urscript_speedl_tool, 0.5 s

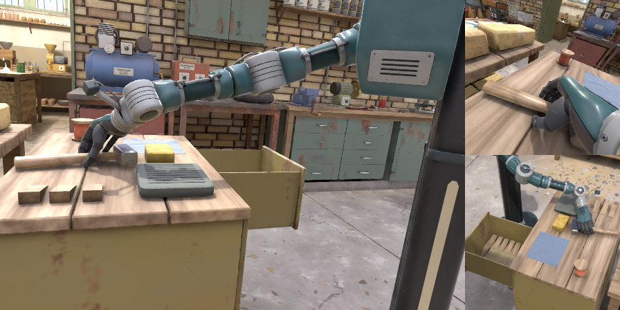R -338 220 785, -43 89 -12, -52 -14 84, 42, tips 16 16 124, 21 74 125, 4 73 125, -13 75 121, -28 72 109. Camera 1026, 2 23 97, 100 -8 0

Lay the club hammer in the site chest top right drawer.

speedl(in_tool([-0.002, 0.002, 0.001, 0.00, 0.00, 0.00]), a=5)
rq_move(183)
set_thumb([0.001, 0.007, 0.000])
set_index([0.000, -0.013, 0.000])
set_middle([0.000, -0.016, 0.000])
set_ring([0.001, -0.011, 0.000])
set_little([0.000, -0.016, 0.000])
